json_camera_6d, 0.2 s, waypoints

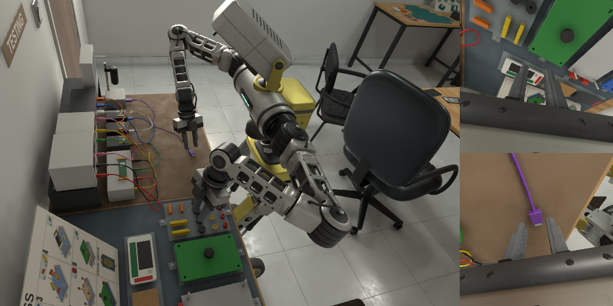R -160 -32 1256, 6 90 43, 84 -28 47, 31. L -87 167 860, -36 76 54, 53 65 -55, 26. Base. Camera 902, 15 -71 -69
{"right": {"position": [-0.160, -0.032, 1.256], "rotation": [-0.546, -0.328, 0.771, 0.835, -0.282, 0.472], "gripper": 0.031}, "left": {"position": [-0.087, 0.167, 0.860], "rotation": [0.765, -0.088, 0.639, 0.531, 0.646, -0.548], "gripper": 0.026}, "base": [0.000, 0.000, 0.000]}

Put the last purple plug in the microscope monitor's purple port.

{"right": {"position": [-0.160, -0.017, 1.268], "rotation": [-0.546, -0.327, 0.771, 0.836, -0.280, 0.472], "gripper": 0.031}, "left": {"position": [-0.087, 0.167, 0.860], "rotation": [0.765, -0.087, 0.639, 0.531, 0.647, -0.548], "gripper": 0.026}, "base": [0.000, 0.000, 0.001]}
